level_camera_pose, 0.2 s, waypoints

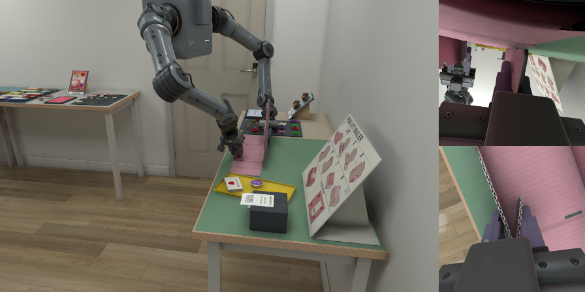R 77 573 1359, 25 85 45, 92 -6 -40, 28. L 232 566 1498, -16 39 -91, 98 0 -18, 7. Base. Camera 605, 0 37 93, 100 1 0
R519643590525585545592494460028 L558642624484539409598500482007 B500500500

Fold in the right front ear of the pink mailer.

R519643589525585546592494460020 L558642624484539409598500483000
